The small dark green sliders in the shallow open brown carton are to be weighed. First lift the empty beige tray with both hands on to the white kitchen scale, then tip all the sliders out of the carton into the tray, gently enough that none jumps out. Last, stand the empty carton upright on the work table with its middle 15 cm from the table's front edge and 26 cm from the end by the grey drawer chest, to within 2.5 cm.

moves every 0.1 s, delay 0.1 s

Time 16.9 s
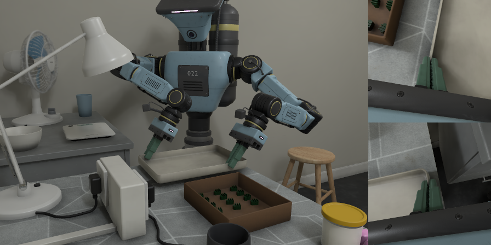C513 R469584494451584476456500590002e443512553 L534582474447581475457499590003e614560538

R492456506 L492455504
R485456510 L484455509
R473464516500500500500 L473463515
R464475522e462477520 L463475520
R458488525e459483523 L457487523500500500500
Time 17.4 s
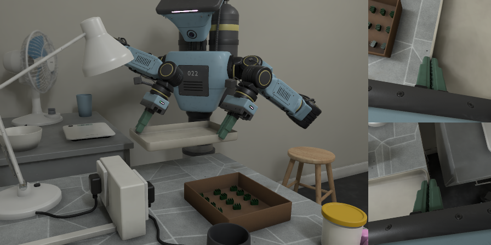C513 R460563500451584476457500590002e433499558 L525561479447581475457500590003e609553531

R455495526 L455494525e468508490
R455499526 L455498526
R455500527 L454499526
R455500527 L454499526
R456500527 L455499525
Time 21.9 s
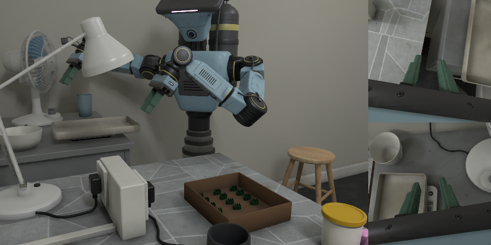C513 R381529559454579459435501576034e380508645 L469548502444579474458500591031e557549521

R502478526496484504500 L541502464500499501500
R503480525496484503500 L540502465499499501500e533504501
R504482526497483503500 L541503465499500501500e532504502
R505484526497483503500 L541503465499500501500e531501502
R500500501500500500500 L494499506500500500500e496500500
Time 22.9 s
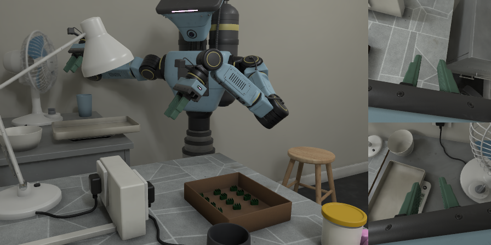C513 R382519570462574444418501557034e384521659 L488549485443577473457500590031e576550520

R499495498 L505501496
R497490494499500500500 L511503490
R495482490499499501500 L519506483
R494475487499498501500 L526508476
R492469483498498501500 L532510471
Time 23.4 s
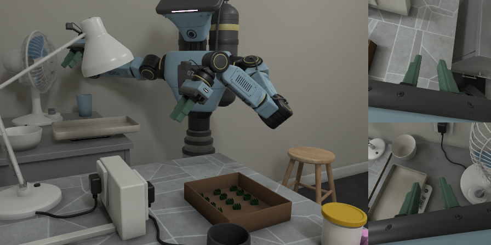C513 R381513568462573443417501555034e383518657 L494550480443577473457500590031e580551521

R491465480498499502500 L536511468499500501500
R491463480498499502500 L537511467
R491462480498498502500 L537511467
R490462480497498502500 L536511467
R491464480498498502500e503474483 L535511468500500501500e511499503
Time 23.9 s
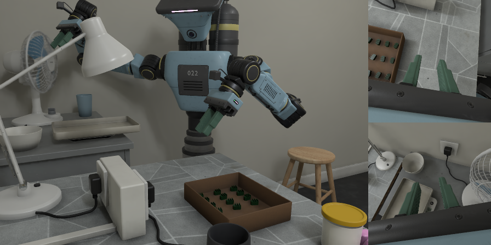C513 R375492556462569438415500552034e381502645 L515557461442577472457500590031e593550523

R492468482498498502500 L533510471e508499502
R493473486 L529509475e506497501
R494481490499500501500 L521506481499499500500
R496487493499500501500 L513504487
R498494497 L507502494
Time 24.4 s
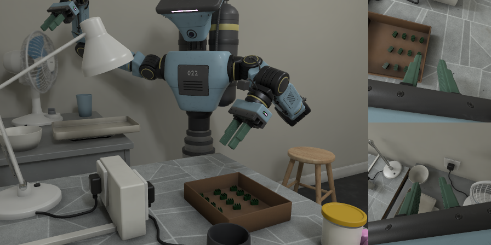C513 R372479548462567436414500551034e383492638 L529561448441576472457500590031e596549523

hold
R500500500
hold
L499501500
L498506500
L497512499501500499500
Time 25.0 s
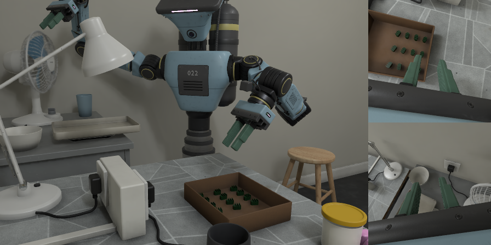C513 R372478548462567436414500551034e383492638 L529561448441576471456500590031e596549523

L496521499501500498500
L494529499501501497500
L494534499
L496531499501500499500
L498527500
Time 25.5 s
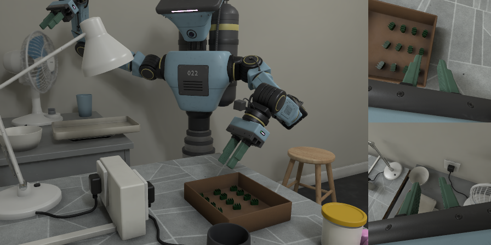C513 R372478548462567436414500551034e383492638 L527575447444578473457500590031e594552524

L498521500500500499500
L499515500
L500512500
L501506500
L500502500
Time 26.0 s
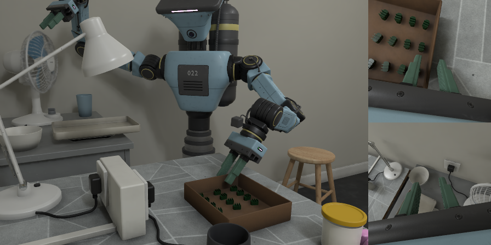C513 R372478548462567436414500551034e383492638 L526584447444579473457500590031e593556526

hold
hold
L500500500501500500494
hold
L500500500500500500494
hold
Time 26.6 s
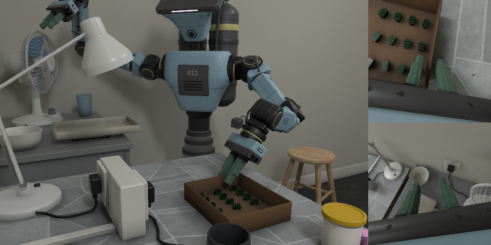C513 R372478548462567436414500551034e383492638 L526585447444579474457500590018e593556526

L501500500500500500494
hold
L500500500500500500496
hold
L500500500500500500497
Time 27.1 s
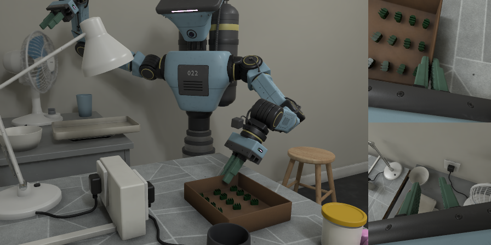C513 R372478548462567436414500551034e383492638 L526585447444579474457500590007e593556526

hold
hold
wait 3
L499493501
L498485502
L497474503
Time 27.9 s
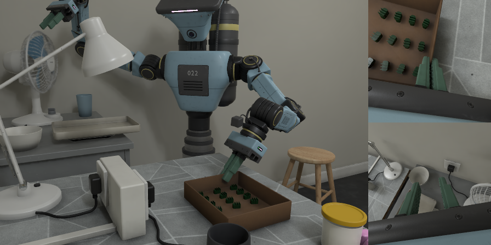C513 R372478548462567436414500551034e383492638 L526581448444579474457499590004e593555525

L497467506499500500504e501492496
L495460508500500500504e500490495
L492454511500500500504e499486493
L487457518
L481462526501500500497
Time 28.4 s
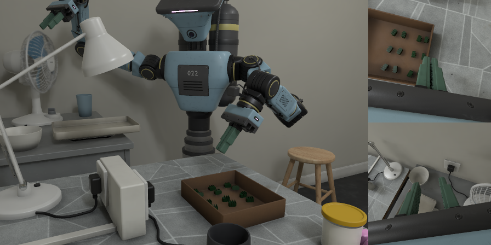C513 R372478548462567436414500551034e383492638 L523562452445579473457500590003e593550523

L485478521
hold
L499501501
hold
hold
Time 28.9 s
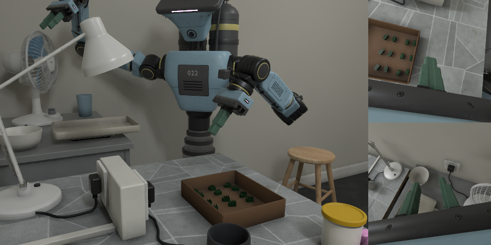C513 R372478548462567436414499551034e383492638 L518554459445579474457499590000e593547521

L502507497500500500526
L504515492
L505524488499500501500
L505531485
L507537485499500501500
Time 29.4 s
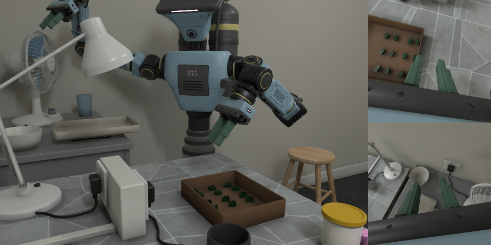C513 R372478548462567436414500551034e383492638 L520564454444578474457500590026e593550523

L506539487
L503537492
L501533496
L501525499
L501518500
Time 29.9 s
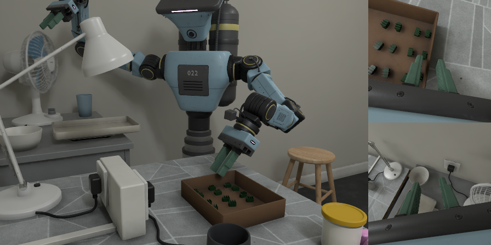C513 R372478548462567436414500551034e383492638 L522581450443578473457500590026e593556525

L500514500
L500512500
L500507500
hold
hold
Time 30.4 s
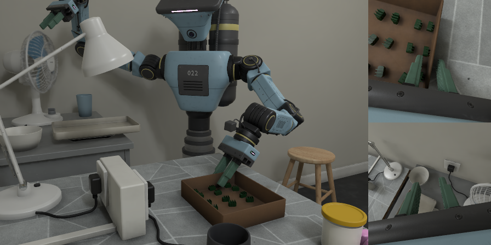C513 R372478548462567436414500551034e383492638 L522587450443578473457500590026e592558527

L500500500500500500474
hold
hold
hold
hold
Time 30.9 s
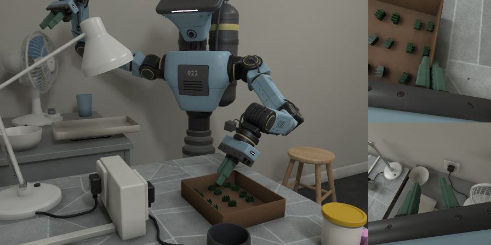C513 R372478548462567436414500551034e383492638 L522587450443578473457500590004e592558527

hold
L500496500
L500491500
L500485500
L500482500
L500482500
L500484500e498497498
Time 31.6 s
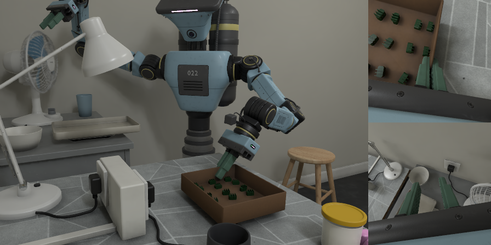C513 R372478548462567436414500551034e383492638 L522581450443578473457500590004e593555526

L500487499
L500492500
L500496500
hold
hold
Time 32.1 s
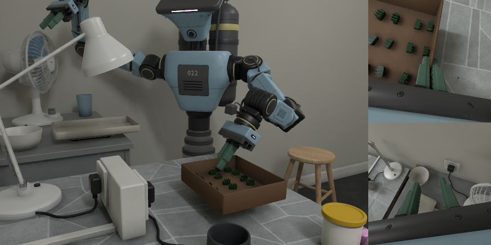C513 R372478548462567436414500551034e383492638 L522576450443578473457500590004e592555525

hold
L497495503
L494490507499500500500
L491483511
L488477516
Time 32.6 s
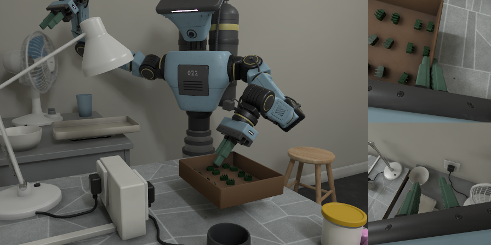C513 R372478548462567436414500551034e383492638 L520573452444578473457500590004e592554525

L483472521
L479470526500500501500
L476472530
L474476533501501501500
L472482537
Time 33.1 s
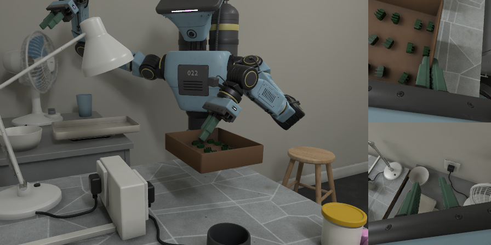C513 R372478548462567436414500551034e383492638 L510559466443577473457500590004e591552523

L471487539502501501500
L471491539
L470493539502501501500e480507500
L470495540
L471495541502501501500
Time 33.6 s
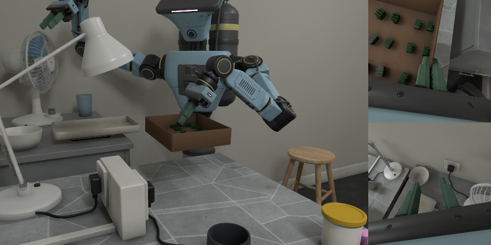C513 R372478548462567436414499551034e383492638 L492553490441578476458496591004e581554523

L471494540
L470494540502501501500
L470495539502501501500
L470495539502501501500
L470494539502501501500
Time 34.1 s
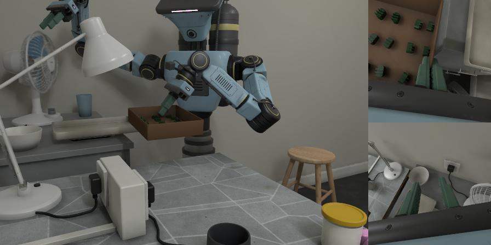C513 R372478548462567436414499551034e383492638 L478550509440578480459492591004e570555522

L468493539502502501500
L467493538503502501500e462499507
L467493536503501502500
L465493536503501502500
L465492536503502502500
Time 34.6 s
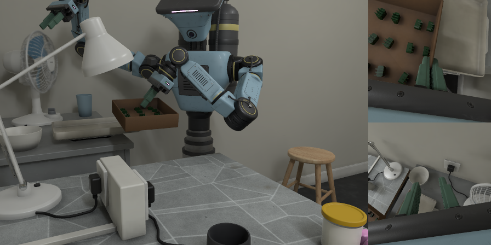C513 R372478548462567436414499551034e383492638 L460547530438577485461487591004e551554525

L464492536503502502500e467487509
L464491534503502502500e470482507
L464491534504502502500e471477506
L465491534504502502500e472476507
L466491533504502502500e474476508
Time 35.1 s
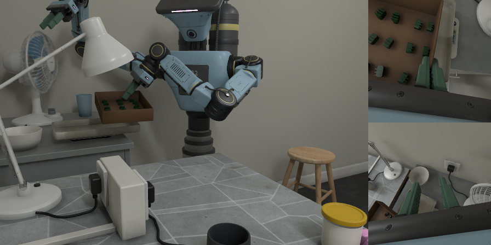C513 R372478548462567436414500551034e383492638 L440542549436576493465479591004e533546530

L467492532503501502500e476476509
L472494527503501502500e481475507
L477495521502501502500e487476504
L484496515502501501500e491478502
L490497509e494486502
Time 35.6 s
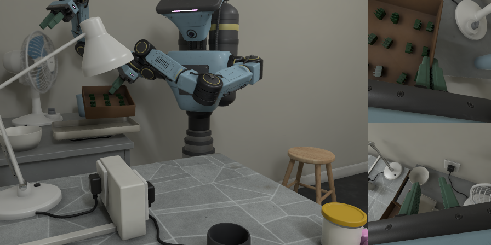C513 R372478548462567436414499551034e383492638 L425539564434575498467473591004e521532534

L496498504e496494502
Le500499500
hold
hold
L498496504502500501500e499497500
